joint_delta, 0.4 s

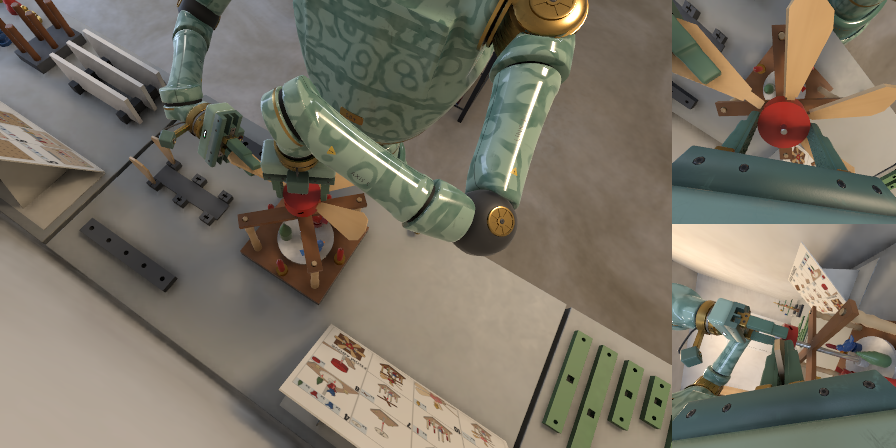R joints 17 42 -31 116 132 -45 -5, 405 -65 254, 21 98 0, 50 -11 -86, 4. L joints 77 19 -69 110 131 -139 -11, 399 41 258, -1 -1 -100, -49 87 -1, 67. Torso joints 347. Base. Camera 642 237 832, -36 -18 -92, -54 84 5

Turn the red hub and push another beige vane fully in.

R503493491500487507502496 L499500500500499500499490 B500500500
